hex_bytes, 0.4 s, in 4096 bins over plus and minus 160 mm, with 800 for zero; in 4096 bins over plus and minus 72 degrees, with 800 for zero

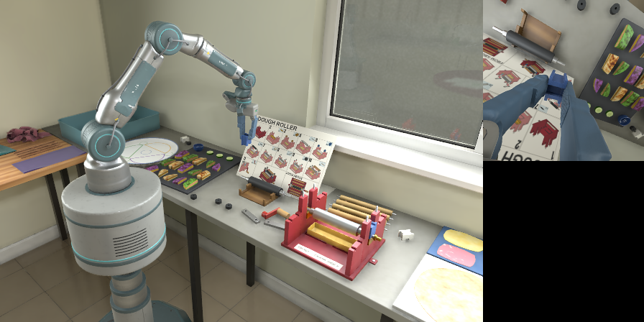R 9 610 1527, 0 100 0, -87 0 50, 27. Base. Camera 838, 0 43 90, 100 0 0

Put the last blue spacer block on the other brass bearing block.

7F981A7FE800800800D0078A7D8800
